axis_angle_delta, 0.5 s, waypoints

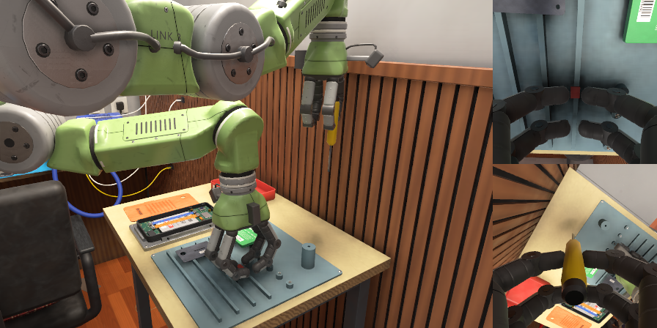R 627 -86 1061, 0 0 -100, -89 -46 0, 11, tips 19 -14 130, 18 13 131, -18 6 130, -18 -6 130. L 455 -76 833, -1 -13 -99, 99 -12 0, 10, tips 18 13 131, 18 -13 131, -18 -12 130, -18 12 130. Base. Camera 116 -478 1218, 61 72 -34, 76 -65 0

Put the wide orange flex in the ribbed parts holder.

right position: 0.0 0.0 0.0; gripper: 0.0; thumb: 0.0 0.8 -0.5; index: 0.3 -1.5 -0.9; middle: 0.0 -1.1 -0.8; ring: 0.0 1.1 -0.7
left position: -1.4 5.3 3.7; rotation: -0.74 0.16 -0.65 0.3; gripper: 1.0; thumb: 0.0 0.0 0.0; index: 0.0 0.0 0.1; middle: 0.0 0.0 0.0; ring: 0.0 0.0 0.0
base: 0.0 0.0 0.0
